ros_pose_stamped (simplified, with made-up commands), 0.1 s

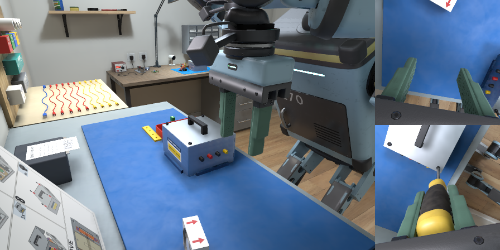R 424 28 243, 3 -2 -100, -76 -65 -1, 29. L 560 224 203, 0 -1 -100, 1 -100 1, 55. Base. Camera 779 472 365, -42 -81 -40, -88 47 -1
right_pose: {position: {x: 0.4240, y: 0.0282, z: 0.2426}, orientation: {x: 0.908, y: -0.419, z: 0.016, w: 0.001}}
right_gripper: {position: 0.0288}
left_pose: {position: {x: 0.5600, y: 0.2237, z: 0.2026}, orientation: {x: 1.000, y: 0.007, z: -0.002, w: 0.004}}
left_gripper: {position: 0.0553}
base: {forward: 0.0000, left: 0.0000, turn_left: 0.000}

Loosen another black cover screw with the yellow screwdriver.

right_pose: {position: {x: 0.4255, y: 0.0287, z: 0.2386}, orientation: {x: 0.980, y: -0.201, z: 0.011, w: -0.002}}
right_gripper: {position: 0.0000}
left_pose: {position: {x: 0.5603, y: 0.2239, z: 0.2021}, orientation: {x: 1.000, y: 0.007, z: -0.002, w: 0.004}}
base: {forward: 0.0001, left: -0.0001, turn_left: 0.000}
